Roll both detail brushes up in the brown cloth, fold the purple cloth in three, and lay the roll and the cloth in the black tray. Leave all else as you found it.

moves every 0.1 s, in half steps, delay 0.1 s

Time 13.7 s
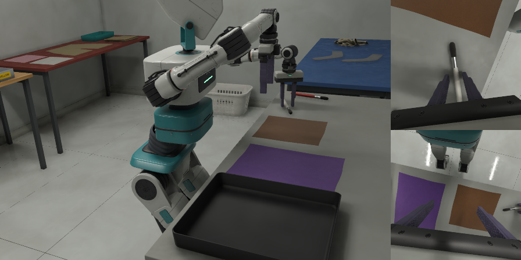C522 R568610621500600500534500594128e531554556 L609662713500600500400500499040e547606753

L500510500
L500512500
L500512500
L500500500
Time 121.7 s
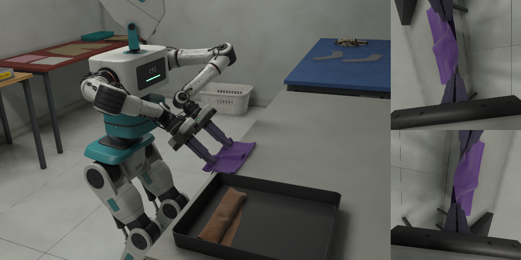C522 R512664567570564468559424473002e435587529 L529664605570564468442577527003e530586673

hold
R500498500500500500536 L500500500
R491494504
R486490506498500499537
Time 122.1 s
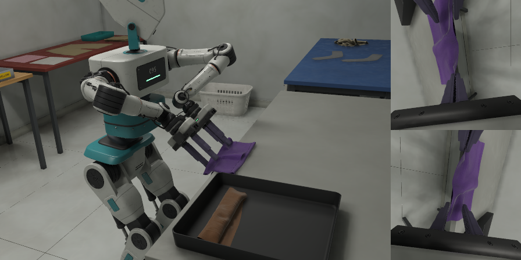C522 R512663567570564468559424473048e435587529 L529663605570564468442577527003e530586673

R495494502
R508502497497500496500e506498501
R520510492497500492500e512506504
R527514487497500489500e512518504
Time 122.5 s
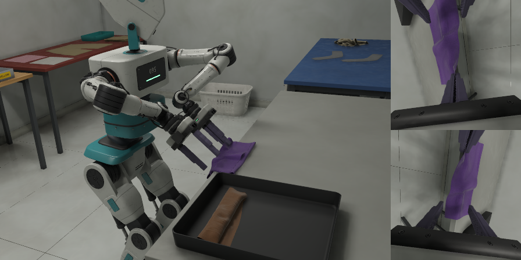C522 R512663568571562468557422474074e435586529 L529664605570564468442577527003e530587673

R530516486497500494500
R530514486
R526508489
R520502492
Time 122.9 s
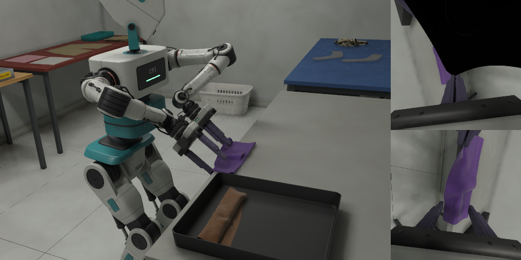C522 R518666564573559466554419476074e437589530 L529663605570564468442577527003e530587673

R512500495
hold
hold
hold
R499500502500500500540
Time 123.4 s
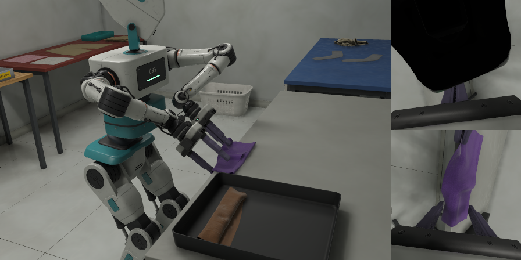C522 R520666564573559466554419476074e438589530 L529663605570564468442577527003e530587673

R500500500500500500540
R500500500500500500540
R500500500500500500540
R500500500500500500540
R500500500500500500522
hold
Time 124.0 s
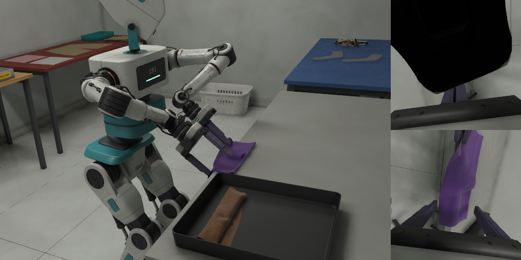C522 R520666564573559466554419476114e438589530 L529663605570564468442577527003e530587673

hold
hold
hold
hold
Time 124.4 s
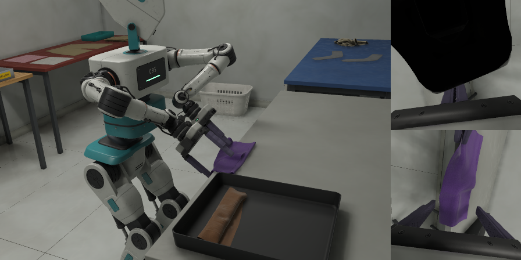C522 R520666564573559466554419476122e438589530 L529663605570564468442577527003e530587673

hold
R516506495
R531512487
R538512483
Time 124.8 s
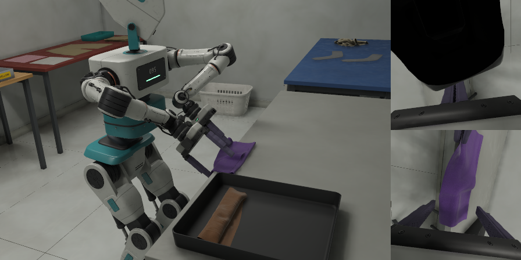C522 R522666563573559466554419476122e438589530 L529663605570564468442577527003e530587673

R532506485
R512492495e504490505
R491482504
R482474509
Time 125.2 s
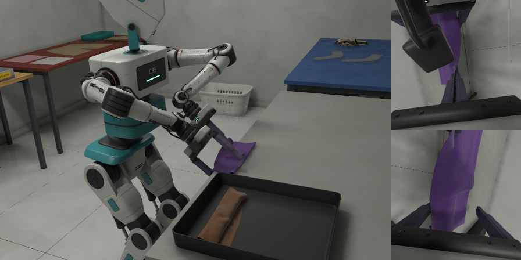C522 R528667560573559466554419476122e440589531 L529664605570564468442577527003e530587673

R483470507
R488472505
R494470503
R495472502
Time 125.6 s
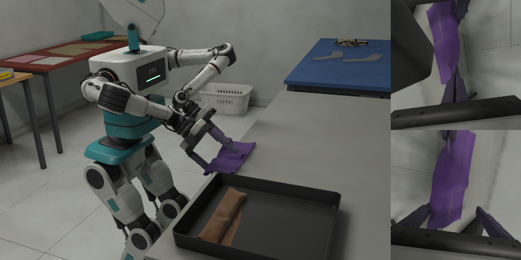C522 R524661562573559466554419476122e437586530 L529663605570564468442577527003e530587673

R495472502
R494476503
R495478502e495482502
R498480499
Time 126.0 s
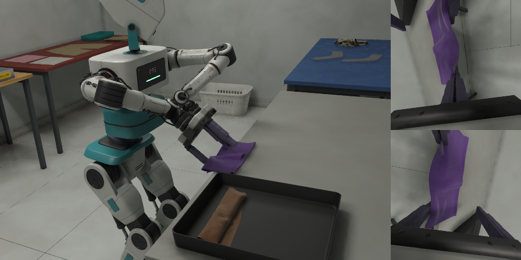C522 R523655563573559466554419476122e435583530 L529663605570564468442577527003e530587673

R500484500
R502492501
hold
hold
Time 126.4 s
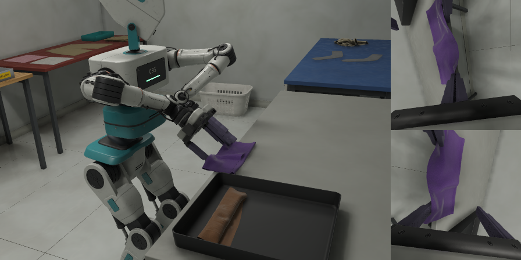C522 R523652563573559466554419476122e434580530 L529663605570564468442577527003e530587673

R500500500
R500500500500500500472
R497506501502500501500
R495512502501500503460
R491514504503500504460
R490516506503500504460
